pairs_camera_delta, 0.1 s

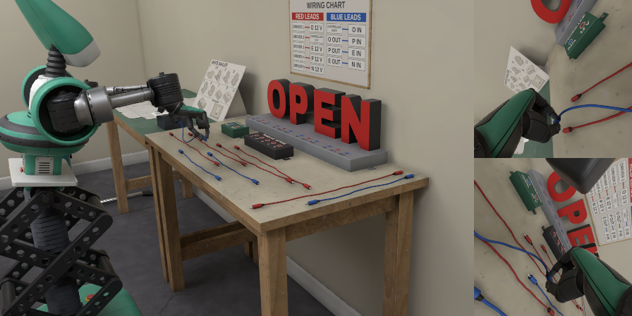R -127 -82 1893, 39 92 -5, 85 -34 40, 1, tips 14 35 123, 16 59 125, 7 45 65, -10 42 58, -22 41 52. L -268 -160 2170, -18 74 64, -72 34 -60, 1, tips 14 -35 124, 16 -58 126, 6 -45 63, -10 -43 57, -22 -42 52. Base. Camera 578, -6 -95 -31

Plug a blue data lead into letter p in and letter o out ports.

R: position x=+18 y=-19 z=+5 rotation rx=+8.1 ry=+1.2 rz=+2.8 grip=-1 thumb thumb_x=+1 thumb_y=+4 thumb_z=-1 index index_x=+0 index_y=-4 index_z=-1 middle middle_x=+0 middle_y=+0 middle_z=-1 ring ring_x=+0 ring_y=+1 ring_z=-1 little little_x=+1 little_y=+0 little_z=+0 | L: position x=+24 y=-16 z=-8 rotation rx=-5.4 ry=+0.6 rz=-7.0 grip=-1 thumb thumb_x=+1 thumb_y=-8 thumb_z=-2 index index_x=+1 index_y=+9 index_z=-3 middle middle_x=+0 middle_y=+0 middle_z=+2 ring ring_x=+0 ring_y=+0 ring_z=+0 little little_x=+1 little_y=+1 little_z=+0 | base forward=+0 left=+0 turn_left=+0.0
